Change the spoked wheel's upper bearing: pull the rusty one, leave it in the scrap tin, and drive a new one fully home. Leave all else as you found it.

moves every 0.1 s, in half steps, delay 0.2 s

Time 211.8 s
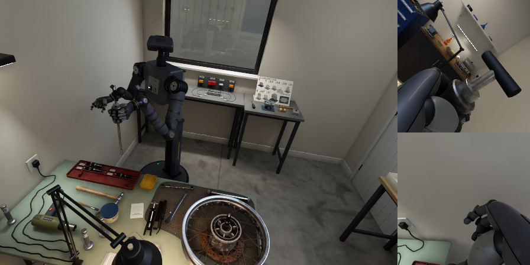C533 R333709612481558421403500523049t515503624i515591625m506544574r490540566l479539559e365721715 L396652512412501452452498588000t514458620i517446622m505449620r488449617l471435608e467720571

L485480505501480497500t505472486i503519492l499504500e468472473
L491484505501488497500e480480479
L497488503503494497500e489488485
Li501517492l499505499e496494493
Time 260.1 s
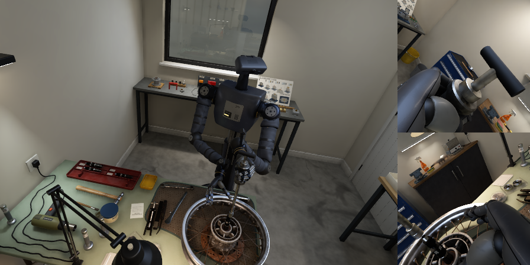C533 R555735447538543418409500459096t515488623i521604625m504606626r488607622l472603603e518721565 L560658415442507419418500558000t517460622i521450622m505453620r489453619l478439610e618712495

hold
Li497508497
Lt504466482i499514494r500501499
Li500516493r500502499
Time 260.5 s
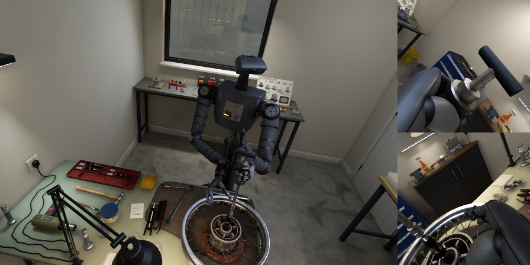C533 R555735447538543418409500459096t515488623i521604625m504606626r488607622l472603603e518721565 L560658415442507419418500558000t516459621i520448623m505453620r489452620l475440610e618712495

hold
hold
Lt507463477i501519490r500499500l499506499
hold
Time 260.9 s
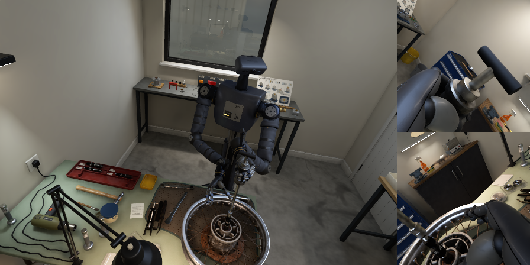C533 R555735447538543418409500459096t515488623i521604625m504606626r488607622l472603603e518721565 L560658415442507419418500558000t515459621i518448623m505452620r488452619l474440609e618712495

hold
Li500518491r500501500
hold
hold
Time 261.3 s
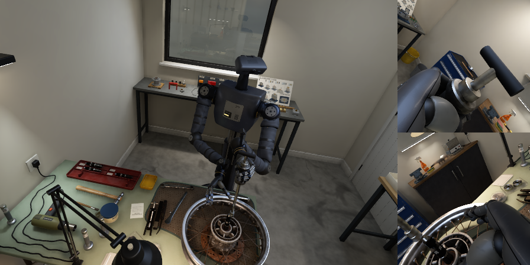C533 R555735447538543418409500459096t515488623i521604625m504606626r488607622l472603603e518721565 L560658415442507419418500558000t516458621i520449622m505452620r488451619l475438610e618712495

hold
hold
hold
hold
